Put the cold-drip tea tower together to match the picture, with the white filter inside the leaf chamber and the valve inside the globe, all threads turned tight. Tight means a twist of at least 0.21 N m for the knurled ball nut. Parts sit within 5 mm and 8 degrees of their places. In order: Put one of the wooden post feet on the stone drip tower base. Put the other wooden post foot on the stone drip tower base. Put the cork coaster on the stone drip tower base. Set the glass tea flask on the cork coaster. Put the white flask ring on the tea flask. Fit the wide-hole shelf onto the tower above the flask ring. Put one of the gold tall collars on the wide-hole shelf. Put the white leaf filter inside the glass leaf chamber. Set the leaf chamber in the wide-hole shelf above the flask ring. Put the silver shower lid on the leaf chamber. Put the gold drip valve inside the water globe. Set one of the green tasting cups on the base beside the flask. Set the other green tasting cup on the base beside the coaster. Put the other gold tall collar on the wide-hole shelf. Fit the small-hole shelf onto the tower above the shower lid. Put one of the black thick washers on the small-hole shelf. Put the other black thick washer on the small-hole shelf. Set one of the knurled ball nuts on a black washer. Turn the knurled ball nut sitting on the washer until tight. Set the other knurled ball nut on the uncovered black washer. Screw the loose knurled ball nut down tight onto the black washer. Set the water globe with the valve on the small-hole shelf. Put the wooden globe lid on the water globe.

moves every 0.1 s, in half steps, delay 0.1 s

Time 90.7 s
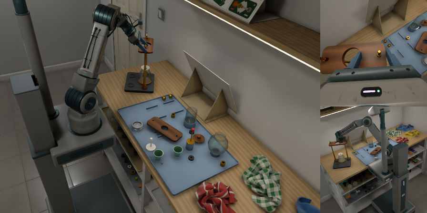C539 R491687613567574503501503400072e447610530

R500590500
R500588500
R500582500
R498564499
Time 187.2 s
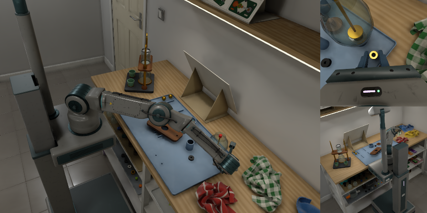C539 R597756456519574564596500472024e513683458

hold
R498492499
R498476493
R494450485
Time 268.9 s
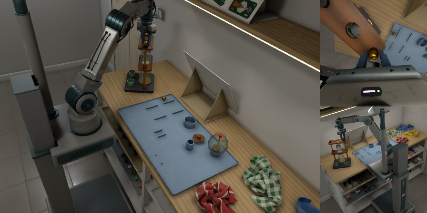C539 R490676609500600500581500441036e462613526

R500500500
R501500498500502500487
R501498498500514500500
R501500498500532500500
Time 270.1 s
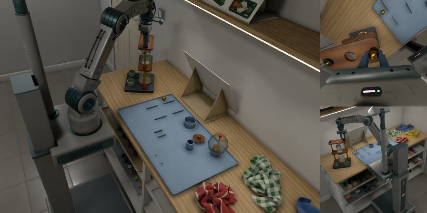C539 R490676609500600500474500404028e456611528

R502500501500610500500
R502500501500610500500
R500500503498612499500
R500500503498612499500
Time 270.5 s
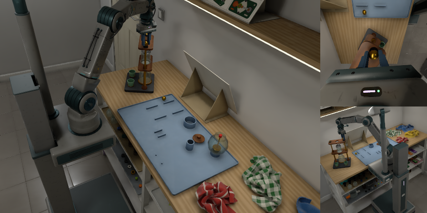C539 R490676609500600500413500450028e452611529

R500500503500610500500
R500500503501610498500
R502500501501610498500
R502500501501610498500
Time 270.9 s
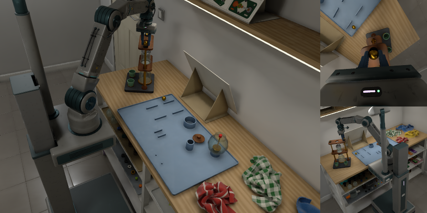C539 R489676609500600499404500527028e449611531

R503500502500610500500
R503500502500610500500
R503500502500612500500
R502500501500612497500e477502513
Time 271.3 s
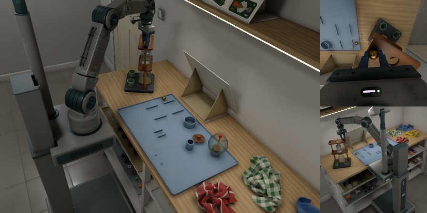C539 R489676609499600500451500587028e446611533

R502500501500610497500
R502500501500610500500
R502500501500610500500
R502500501500610500500
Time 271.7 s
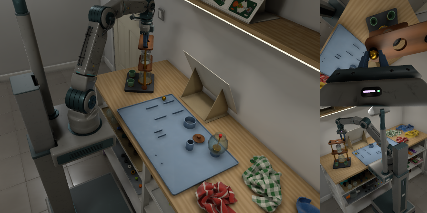C539 R489676609500600500528500596028e442612535

R502500501498610499500
R502500501498610499500
R503500500500610500500
R502500501500612500500
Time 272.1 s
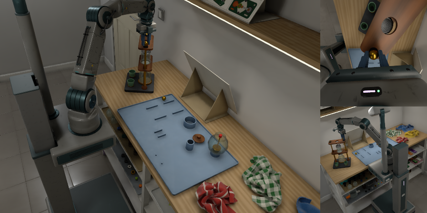C539 R489676609500600500587500549028e439612538

R502500501500612500500
R500500500498604499500
R500500500498566499500
R500500500500526500500
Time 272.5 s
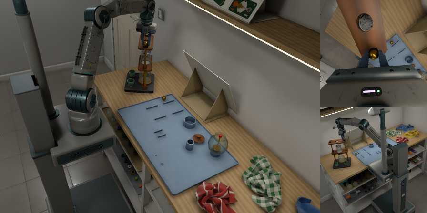C539 R490677609499600500596501473028e436613540

R500500500501504498500
hold
hold
R500500500500486500510
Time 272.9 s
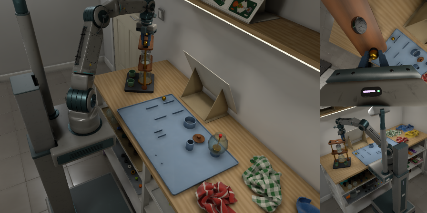C539 R490677609500600501593500462028e435613540

R500500500500466500508
R501500498500434500500
R501498498500406500500
R501498498500392500500
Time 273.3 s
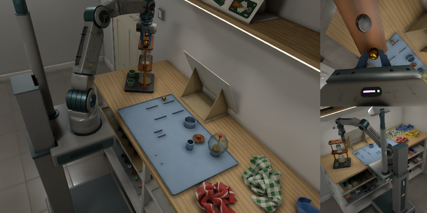C539 R489677609500600500599500485036e436613539

R500498500500390500500
R500500500500390500500e510498493
R500500500500390500500
R500500500500390500500
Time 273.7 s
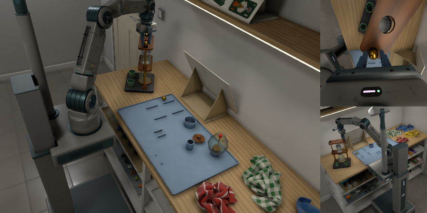C539 R490676609500600500581500559036e439612537

R501500498500390500500
R501500498500390500500
R500500500500390500500
R500500500500390500500
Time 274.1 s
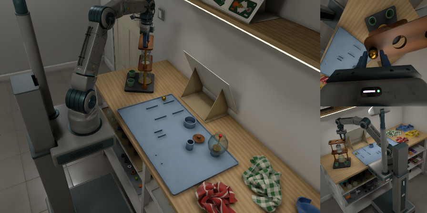C539 R490676609500600500515500599036e443611535

R500500500499390502500
R500500500499390502500
R500500500500390500500
R501498498502390501500
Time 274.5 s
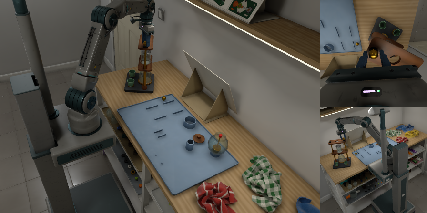C539 R490677609500600499441501581036e446611533

R500498497502390501500
R501500498500390500500
R499502502500388500500
R500500500500390500500
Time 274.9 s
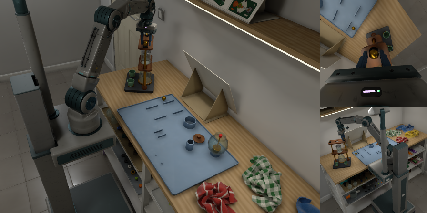C539 R490676609500600500401500515036e449611531

R501500498500390500500
R500500500500390500500
R500500500500390500500
R500500500500390500500
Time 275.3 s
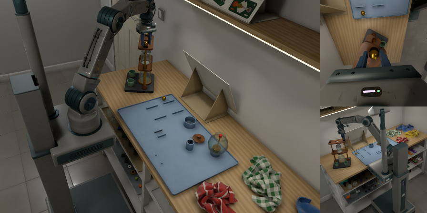C539 R490676609500600500420500440036e453611529

R501500498500390500500
R500500500500390500500
R500500500500390500500e512502494
R500500500500390500500
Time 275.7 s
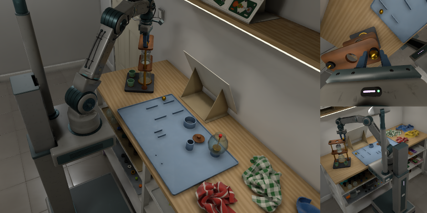C539 R490676609500600500486500401036e457612527

R498500499500390500500
R500500500500388500500
R501500498500396500500
R500500500500434500500
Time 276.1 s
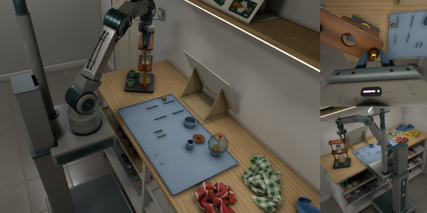C539 R490676609500600500560500420036e460613526

R498500499499474502500
hold
hold
R500500500500516500487
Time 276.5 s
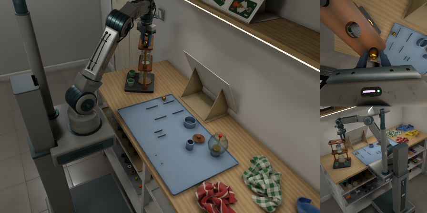C539 R489677609500600500581500442036e462613526

R500498500501534498500
R500498500501566498500
R502498501500592500500
R500498500500608500500
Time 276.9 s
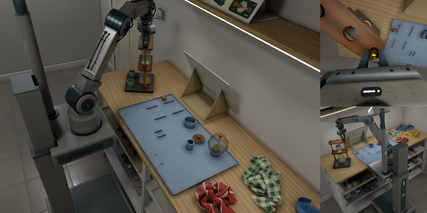C539 R489677609500600500565500424028e460613526

R502498501500610500500
R502498501501610498500
R502498501500610500500
R502498501500610500500
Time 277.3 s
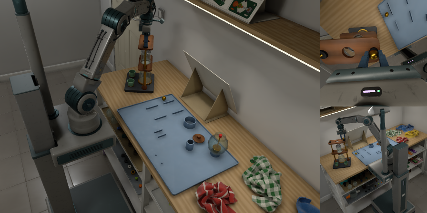C539 R489677609500600500493500400028e457612527

R502498501498610499500
R502498501498612499500
R502498501498612499500
R502498501501610498500
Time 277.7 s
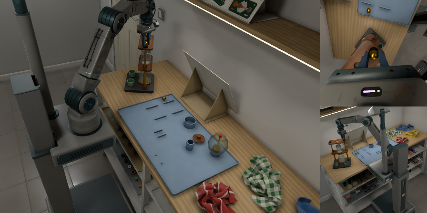C539 R489677609500600500424500435028e453611529

R502498501501610498500
R502498501501610498500
R502498501500610500500
R502498501500610500500
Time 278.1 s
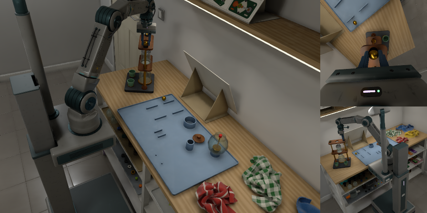C539 R489677609500600500400500508028e450611531

R502498501498612499500
R502498501500612497500
R502498501500610497500
R502498501501610498500e477500513
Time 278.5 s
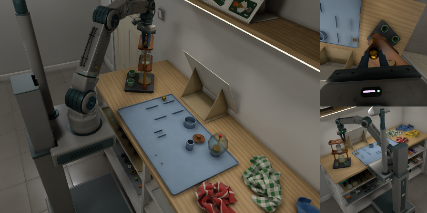C539 R489677609500600499435500576028e447611533

R502498501500610500500
R502498501500610500500
R502498501500610500500
R502498501498610499500
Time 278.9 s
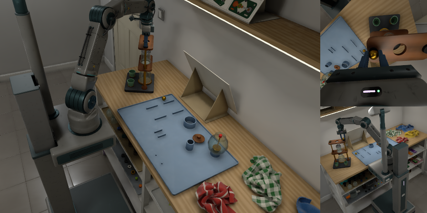C539 R489677609499600500508500600028e443611535

R502498501498612499500
R502498501498612499500
R502498501500610500500
R502498501500610500500
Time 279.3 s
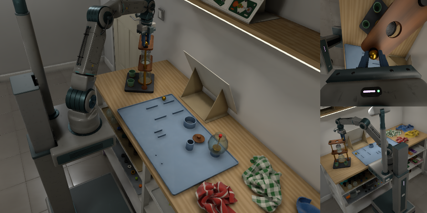C539 R489677609499600500577501564028e440612537

R502498501500610500500
R502498501498610499500
R502498501498604499500
R500498500501568498500
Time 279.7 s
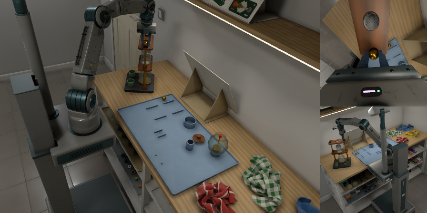C539 R489677609499600500600501491028e436613540

hold
hold
hold
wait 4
R500496500498486499510
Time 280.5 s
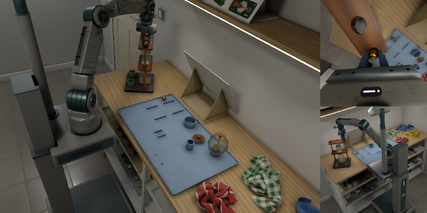C539 R490677609500600501593501463028e435613540

R500496500498466499508
R500498500500434500500
R500502500500408500500
R501500498500394500500
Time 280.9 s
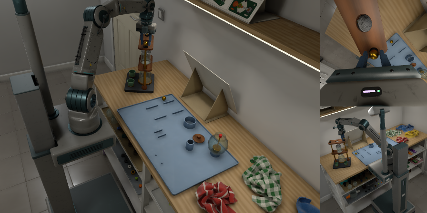C539 R489676609500600500599500486036e436613539

R500498500500390500500
R500500500500390500500
R501500498499390502500
R501500498499390502500
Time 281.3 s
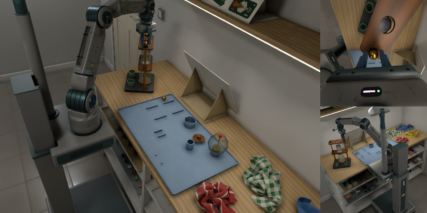C539 R489676609500600500581500559036e440612537

R500500500502390501500
R500500500502390501500
R500500500500390500500e509498495
R500500500500390500500
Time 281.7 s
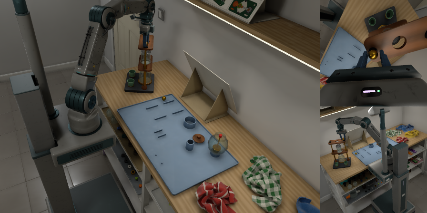C539 R490677609500600500515500599036e443611535

R498500499500388500500
R501498498500390500500
R501498498500390500500
R500500500500390500500
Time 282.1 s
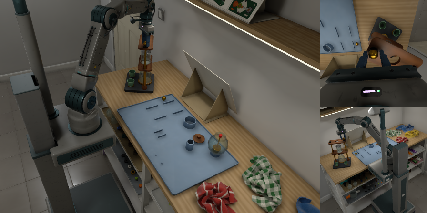C539 R490676609500600500441500580036e446611533

R500500500500390500500
R501500498500390500500
R500500500500390500500
R500500500500390500500
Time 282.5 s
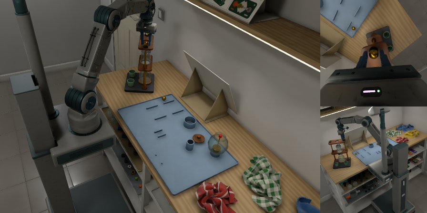C539 R490676609500600500401500515036e449611531

R500500500500390500500
R500500500499390502500
R500500500500390500500
R500500500500388500500
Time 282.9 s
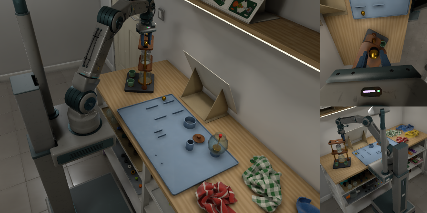C539 R489676609500600500420500440036e453611529

R500500497500388500500
R501500498500390500500
R500500500500390500500
R500500500500390500500
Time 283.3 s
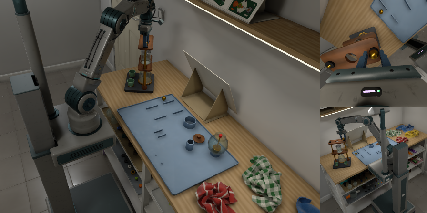C539 R490677609500600500486500401036e457612528

R500500500500390500500
R500500500499390502500
R500500500499398502500
R500500500502434501500
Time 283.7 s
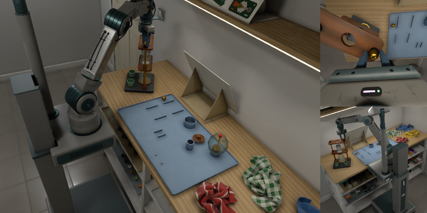C539 R489677609500600500560500420036e461613526

R501500498502474501500
R500500500500496500500
R500500500
R500500500500502500488
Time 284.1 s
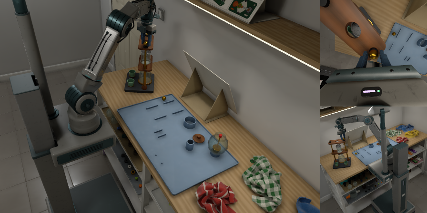C539 R490676609500600500581500441036e462613525

R498498499500514500500
R500500500500534500500
R500500500500566500500
R500500500500596500494
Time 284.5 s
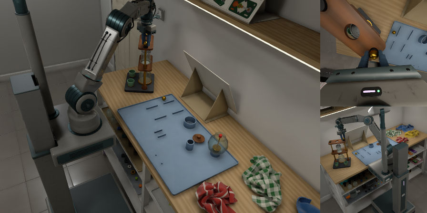C539 R490677609500600500574500433028e462613526

R500500500500612500500
R500500500500614500500
R500500500500614500500e471494511
R499500502498614499500
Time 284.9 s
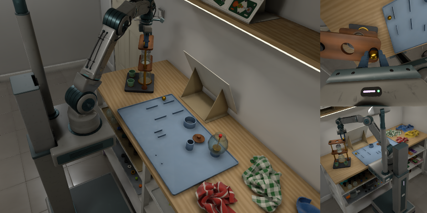C539 R490677609500600500510500401028e458612527

R499500502498616499500
R499498502500616500500
R502498501501616498500
R502498501501616498500
